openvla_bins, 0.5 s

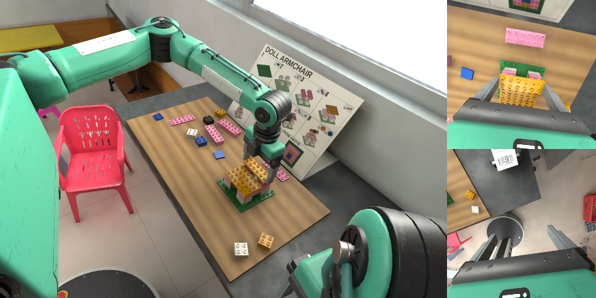R 108 229 316, -8 72 69, 39 66 -64, 110. L 99 54 764, -7 72 69, 55 61 -57, 95. Base. Camera 642, 8 -72 -69

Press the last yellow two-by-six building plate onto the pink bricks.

128 128 128 128 128 128 255 126 135 133 128 128 128 197 128 128 128
